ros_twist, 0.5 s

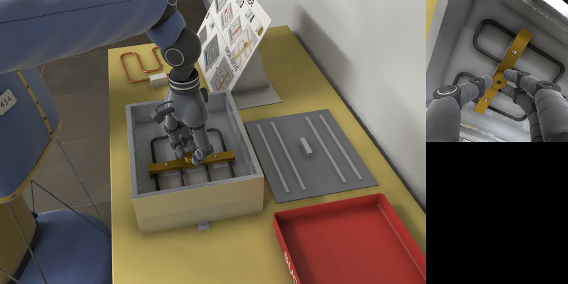R 643 -170 923, 0 -1 -100, -67 74 0, 17, tips 0 -19 176, 15 21 178, -15 20 178. Camera 795 -886 1580, -11 75 -65, 99 10 -5

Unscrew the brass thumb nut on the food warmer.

twist: {linear: {x: 0.002, y: 0.004, z: 0.001}, angular: {x: 0.00, y: 0.01, z: 1.57}}
gripper: {position: 0.002}
thumb: {thumb_x: 0.000, thumb_y: 0.000, thumb_z: 0.000}
index: {index_x: 0.000, index_y: 0.000, index_z: 0.000}
middle: {middle_x: 0.000, middle_y: 0.000, middle_z: 0.000}
